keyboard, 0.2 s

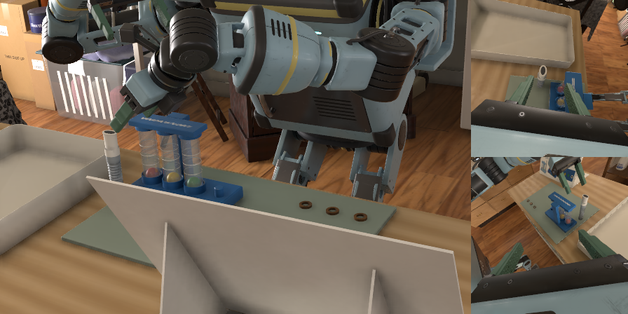R -213 399 1467, 41 60 -68, -87 2 -50, 110. L -198 474 1190, -56 71 43, 61 0 79, 61. Camera 657, -3 42 91, 100 6 0

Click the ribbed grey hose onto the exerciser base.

L> a10 f18 s11 e2 x8
